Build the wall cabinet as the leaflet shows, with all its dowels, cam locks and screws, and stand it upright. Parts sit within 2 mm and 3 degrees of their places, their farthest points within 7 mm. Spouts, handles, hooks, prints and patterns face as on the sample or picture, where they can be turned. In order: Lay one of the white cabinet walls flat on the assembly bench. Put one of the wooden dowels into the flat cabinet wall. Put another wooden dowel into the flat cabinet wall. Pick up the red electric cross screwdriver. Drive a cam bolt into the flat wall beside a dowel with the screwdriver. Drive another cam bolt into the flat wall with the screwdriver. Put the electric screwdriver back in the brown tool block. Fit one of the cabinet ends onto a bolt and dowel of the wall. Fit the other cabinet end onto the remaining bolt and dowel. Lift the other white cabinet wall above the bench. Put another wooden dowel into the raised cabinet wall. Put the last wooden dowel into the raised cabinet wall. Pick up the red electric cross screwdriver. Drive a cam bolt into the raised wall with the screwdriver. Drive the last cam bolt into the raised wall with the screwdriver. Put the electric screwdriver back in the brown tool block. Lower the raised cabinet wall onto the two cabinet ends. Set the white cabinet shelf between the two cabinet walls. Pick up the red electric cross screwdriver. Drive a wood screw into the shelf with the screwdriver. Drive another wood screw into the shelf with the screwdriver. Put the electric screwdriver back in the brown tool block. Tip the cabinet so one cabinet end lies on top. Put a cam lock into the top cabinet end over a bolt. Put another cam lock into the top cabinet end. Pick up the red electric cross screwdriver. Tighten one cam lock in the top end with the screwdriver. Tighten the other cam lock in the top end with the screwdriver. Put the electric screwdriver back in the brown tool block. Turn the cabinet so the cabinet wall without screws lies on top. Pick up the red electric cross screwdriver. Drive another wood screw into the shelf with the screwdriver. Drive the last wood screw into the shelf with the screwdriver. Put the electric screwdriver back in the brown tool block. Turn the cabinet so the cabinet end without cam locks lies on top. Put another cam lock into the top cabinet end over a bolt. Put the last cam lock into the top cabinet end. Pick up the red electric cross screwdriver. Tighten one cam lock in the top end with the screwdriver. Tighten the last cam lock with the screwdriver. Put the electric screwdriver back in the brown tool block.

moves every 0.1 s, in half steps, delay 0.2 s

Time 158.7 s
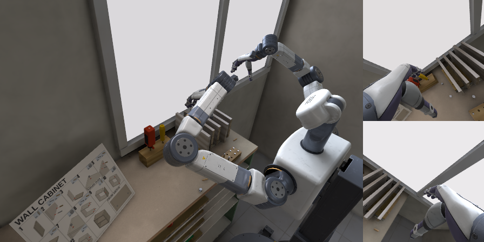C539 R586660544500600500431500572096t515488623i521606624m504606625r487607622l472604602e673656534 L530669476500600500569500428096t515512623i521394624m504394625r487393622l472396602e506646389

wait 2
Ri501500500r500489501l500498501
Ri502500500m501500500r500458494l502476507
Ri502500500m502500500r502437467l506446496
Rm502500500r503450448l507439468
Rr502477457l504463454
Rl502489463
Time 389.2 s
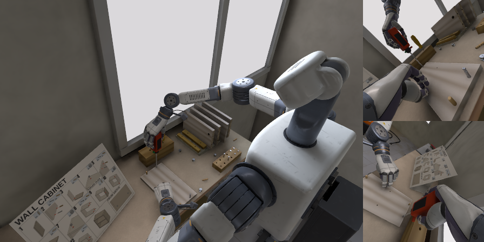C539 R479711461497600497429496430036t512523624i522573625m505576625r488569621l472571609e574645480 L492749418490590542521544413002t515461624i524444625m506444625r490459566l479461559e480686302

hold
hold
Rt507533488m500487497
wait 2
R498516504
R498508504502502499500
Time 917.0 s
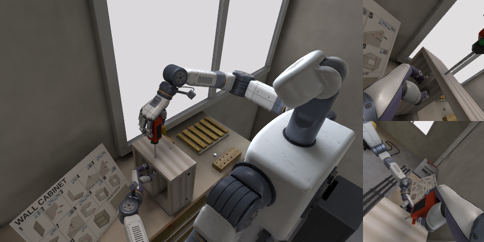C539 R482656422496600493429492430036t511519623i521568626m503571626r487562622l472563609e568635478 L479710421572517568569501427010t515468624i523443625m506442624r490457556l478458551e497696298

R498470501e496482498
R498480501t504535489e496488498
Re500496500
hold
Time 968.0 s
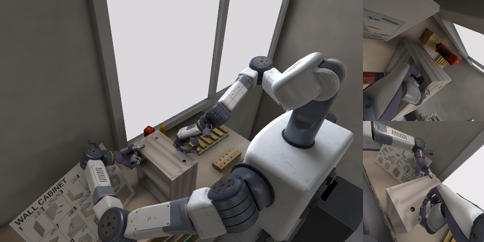C539 R512686422496599484403500524003t518534606i519559608m506545563r489543556l478542551e588625489 L467696437587480546487402483011t515467624i524441626m507442625r490457556l478459551e464674339

R500506500498500501500
hold
R498500501
hold
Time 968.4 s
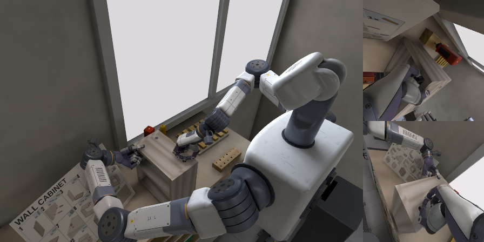C539 R512690419497599484402500519003t518534606i519559608m506545563r489543556l478542551e587628488 L467696437587480546487402483011t515467624i524441626m507442625r490457556l478459551e464674339

hold
hold
R497500503
hold
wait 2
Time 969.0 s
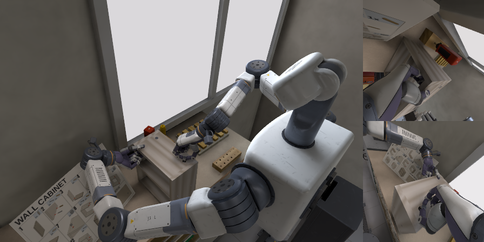C539 R511690419497599484402500520003t518534606i519559608m506545563r489543556l478542551e587629489 L467696437587480546487402483011t515467624i524441626m507442625r490457556l478459551e464674339

R499504498
R499506498
R499508498
R499508498
R500508500
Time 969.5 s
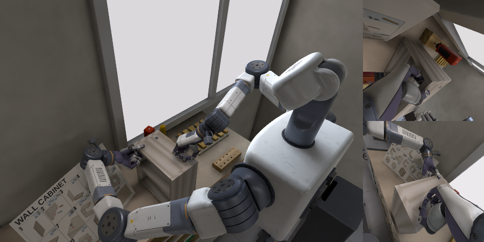C539 R511691419497599484402500520003t518534606i519559608m506545563r489543556l478542551e587629488 L467696437587480546487402483011t515467624i524441626m507442625r490457556l478459551e464674339

R500508500
hold
hold
hold
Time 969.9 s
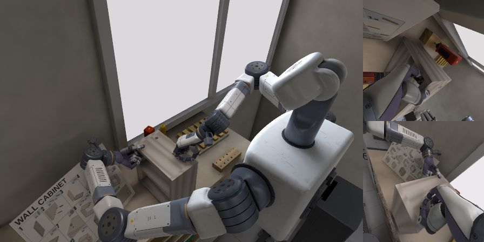C539 R511692419497599484402500520003t518534606i519559608m506545563r489543556l478542551e586630488 L467696437587480546487402483011t515467624i524441626m507442625r490457556l478459551e464674339

hold
hold
hold
R500502500
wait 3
R498500501
R497500503
hold
hold
R498502501
hold
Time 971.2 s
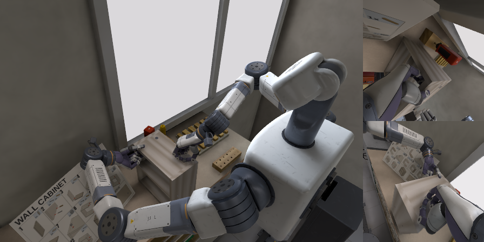C539 R511693419497599484402500520003t518534606i519559608m506545563r489543556l478542551e586630488 L467696437587480546487402483011t515467624i524441626m507442625r490457556l478459551e464674339

hold
R498502501
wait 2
R499502498
Lt502462480
Rt500502499
R498502501
hold
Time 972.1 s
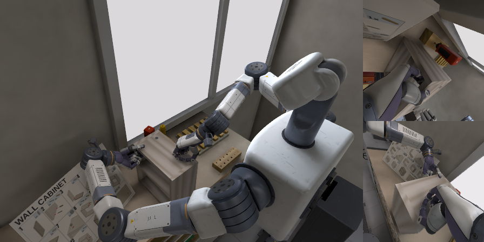C539 R511693419497599484402500520003t518534606i519559608m506545563r489543556l478542551e586631488 L467696437587480546487402483011t515467624i524441626m507442625r490457556l478459551e464674339

hold
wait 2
R497502503
hold
R497502500
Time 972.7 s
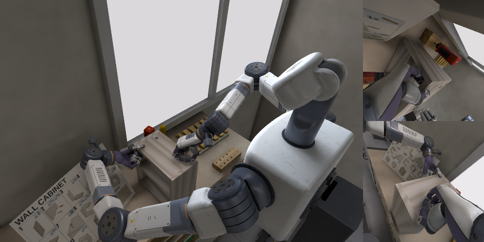C539 R511693419497599484402500520003t518534606i519559608m506545563r489543556l478542551e586631488 L467696437587480546487402483011t515467624i524441626m507442625r490457556l478459551e464674339

R499502498
hold
R500502500
R501504502
hold
R500504503
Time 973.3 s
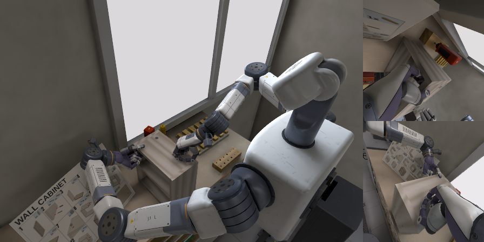C539 R511693419497599484402500520003t518534606i519559608m506545563r489543556l478542551e586631488 L467696437587480546487402483011t516467624i524441626m507442625r490457556l478459551e464674339

hold
R498502501
R498502501
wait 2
Rt500501500i500497499
Rt500500501i500499500
Rt500498500i500502500
Rt500496501i500503500
hold
Rt500498500i500502500
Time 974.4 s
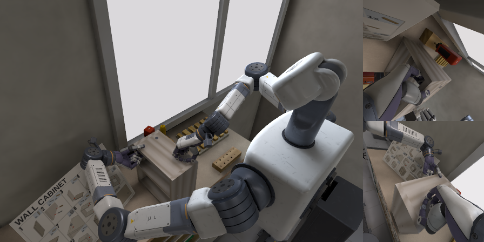C539 R511694419497599484402500520005t518532606i519560608m506545563r489543556l478542551e586631488 L467696437587480546487402483011t516467624i524441626m507442625r490457556l478459551e464674339

hold
R500498500
R499490498t500498500
R497480500t500499500i500501500m500500501
R496480501t499501500i499501500m500499505r500499502l500500503
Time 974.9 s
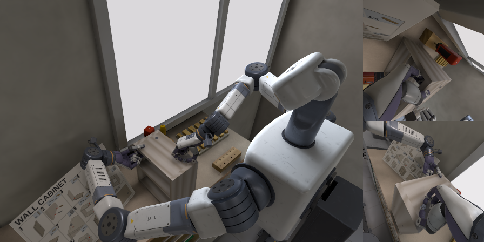C539 R511694419497599484402500520008t518530606i519562608m506545563r489543556l478542551e586631488 L467696437587480546487402483011t516467624i524441626m507442625r490457556l478459551e464674339

Rm500499506r500498506l501498505
R498496501m500500506r500498504l501497506
Rm500500506r500498506l500499503
Rm500499505r500499505l500500502
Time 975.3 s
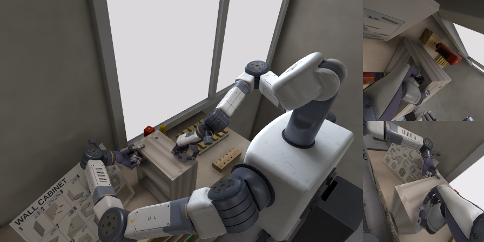C539 R511691419497599484402500520008t517531606i518563608m506544568r490542560l478541555e586629488 L467696437587480546487402483011t516467624i524441626m507442625r490457556l478459551e464674339

Rt500504500i500495500m500499504r500499505l501499503
Rl501499503
Ri500495500
Rt500502500i501495500
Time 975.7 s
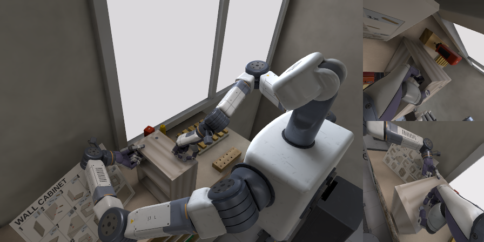C539 R511690419497599484402500520004t517533606i518561608m506543574r490540566l478539559e587629488 L467696437587480546487402483011t516467624i524441626m507442625r490457556l478459551e464674339

Rt500502500i501495500
Ri501495500
Rt500502500i500495499
Rt500503500
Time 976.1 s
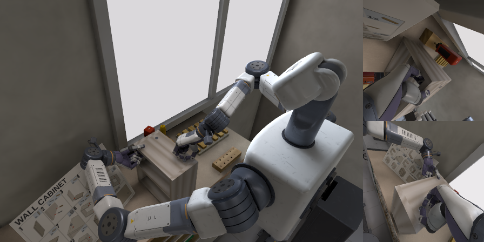C539 R511690419497599484402500520000t517536606i519555608m506543574r490540566l479539560e587629488 L467696437587480546487402483011t516467624i524441626m507442625r490457556l478459551e464674339

Ri500498500
R497502500t500504500
R497504500t500504500
R498506501t500504500
R498508501t501502499i501496498m500500499r500501499l500500499
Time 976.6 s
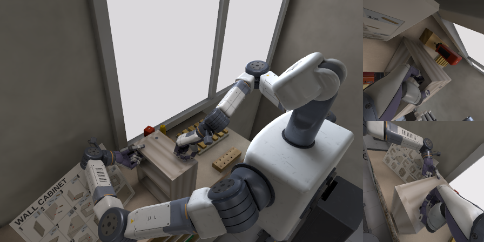C539 R511690419497599484402500520000t517539606i519552608m506543574r490540566l479539560e586629488 L467696437587480546487402483011t516467624i524441626m507442625r490457556l478459551e464674339

R498512501i501496498m500500497r500500497l501500498
R498514501l501500497
R500514500m500500497r500500497
R500514500t501506497i501494496m500500497l500501498
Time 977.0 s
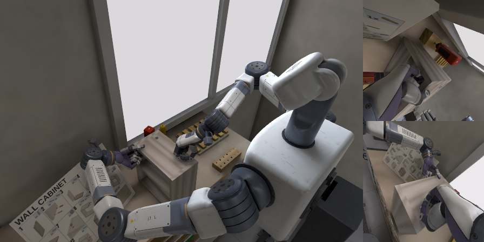C539 R511692419497599484402500520000t518540606i519551608m506543573r490540565l478539559e586630488 L467696437587480546487402483011t516467624i524441626m507442625r490457556l478459551e464674339

R498514501t501507496i501493495m500500497r500500497l500500498
R498512501m500500497l501501498e495498497
R498512501t501509496i501492495m500500497r500500497l501501498e495498497
R498512501t501510495i502491495m500500497r500501497l500501498e499502498
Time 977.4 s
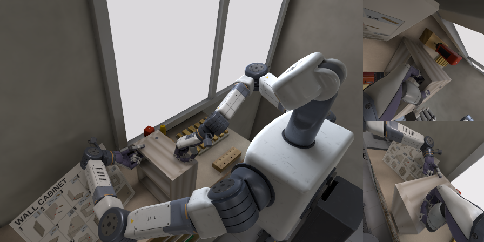C539 R511694419496599484402500520000t518540606i519551608m506543569r490540562l479540556e586632488 L467696437587481546487402483011t516467624i524441626m507442625r490457556l478459551e464674339

Rt501511494i501490494m500500497l500500498e499508498 Lt500462480e503498500
Rt502513493i501489493r500501498l500500498
Rt502514492i502488492m500501498r500501498l500501498
Rt503515492i503487492
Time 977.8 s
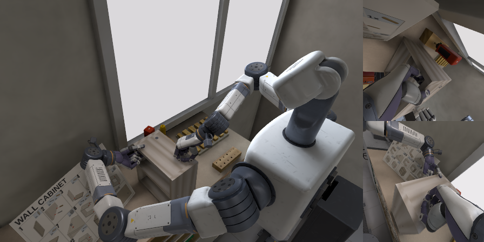C539 R511694419496599484402500520000t517540605i520550606m506543565r490540559l478541553e586631488 L467695437587481546487402483011t516467624i524441626m507442625r490457556l478459551e464673339

R497494503i503487492m500501499r500501499
R497462503m500501499r500501499
R497438503t503513493i503488493m500501498r500501498l500501499
R498432501t502508495i502493495m500501497r500501498l500501498
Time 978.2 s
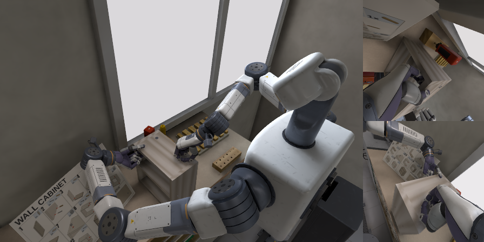C539 R511694419497599484402500520000t517541606i519550607m506544563r490541557l478542551e586631488 L467695437587481546487402483011t516467624i524441626m507442625r490457556l478459551e464674339

R500452500t501503498i501498498r500501498
R498476501t501500499i501500499m500500501r499501500l501500500
R498494501i501500500m500499504r499500502l501499502
Rm500499505r500499504l501498504
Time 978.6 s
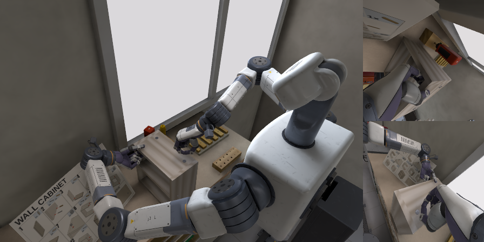C539 R511682419496599484402500520000t517540606i519550607m506546560r490543555l478543549e587624488 L467695437587481546487402483011t515467624i524441626m507442625r490457556l478459551e464674339

Rm500499504r500499504
Rm500499503r500499502
Rt500498504i498505506m500499506r500499502l500500501
Rt501483515i498522517m499498521r500495511l502497505
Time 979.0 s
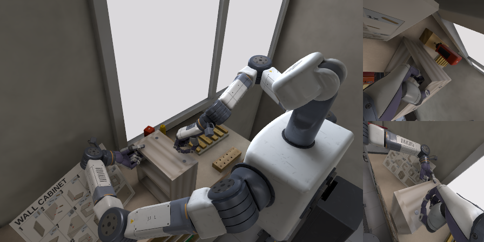C539 R511681419497599484402500520000t517539606i520551608m506544565r490542558l479541553e587623488 L467695437587481546487402483011t515467624i524441626m507442625r490457556l478459551e464674339

Rt498464519i499543518m498520548r499505542l502496526
Rt497455512i502544509m498555552r495543560l499516549
Rt499465502i503528499m499556534r497567548l492552547
Rt499482497i502514496r499560519l490562524
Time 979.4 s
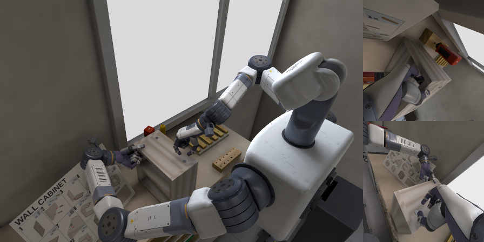C539 R511681419497599484402500520021t518523621i518575626m505543591r490536575l480536562e587623488 L467695437587481546487402483011t515467624i524441626m507442625r490457556l478459551e464674339

Rt500493498i501506498m500517500r501525501l494548499
Rm500510499r501510498l499521493
Rt500499500m500507500l501509495
R495502504t500511502i500495501m500493500r500497499l501496502e497494497
